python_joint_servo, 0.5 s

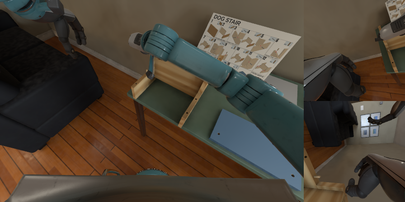R joints 70 10 -64 97 15 -71 3, 595 38 1065, 67 -21 -71, 48 85 19, 13, tips 18 27 107, 17 67 108, 6 44 74. L joints 77 48 -43 118 60 -105 51, 494 245 1137, -1 0 -100, -100 -1 1, 59, tips 16 -9 124, 21 -83 125, 4 -83 125. Torso joints 325. Base. Camera 133 2 1369, 56 1 -83, 2 -100 0
right.servo_j([1.216, 0.170, -1.115, 1.697, 0.267, -1.245, 0.048])
right.gripper.move(0.013)
right.move_thumb(0.018, 0.027, 0.107)
right.move_index(0.017, 0.067, 0.108)
right.move_middle(0.006, 0.044, 0.074)
left.servo_j([1.349, 0.844, -0.746, 2.054, 1.043, -1.835, 0.884])
left.gripper.move(0.059)
left.move_thumb(0.016, -0.009, 0.124)
left.move_index(0.021, -0.083, 0.125)
left.move_middle(0.004, -0.083, 0.125)
torso.move(0.325)
base.move(0.000, 0.000, 0.000)

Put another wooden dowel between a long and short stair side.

right.servo_j([1.215, 0.171, -1.115, 1.698, 0.265, -1.245, 0.049])
right.move_index(0.017, 0.066, 0.108)
left.servo_j([1.350, 0.842, -0.747, 2.054, 1.042, -1.835, 0.885])
left.move_thumb(0.015, -0.009, 0.124)
base.move(-0.022, -0.040, -0.176)
